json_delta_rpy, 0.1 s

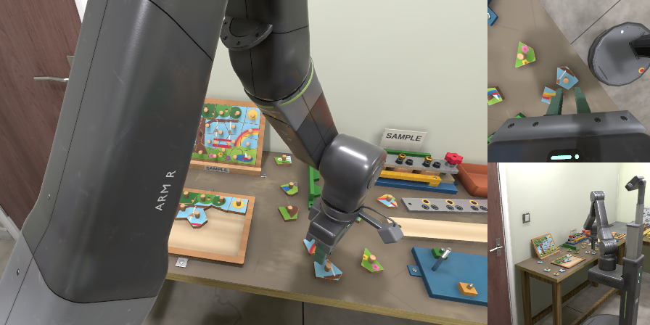R 381 -302 861, 0 1 -100, -83 56 0, 23. Base. Camera 27 -186 1331, 79 12 -60, 16 -99 2

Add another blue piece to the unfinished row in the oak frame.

{"arm": {"position": {"x": -1.5, "y": -3.7, "z": -3.5}, "rotation": {"roll": 0.0, "pitch": -0.2, "yaw": -3.1}}}
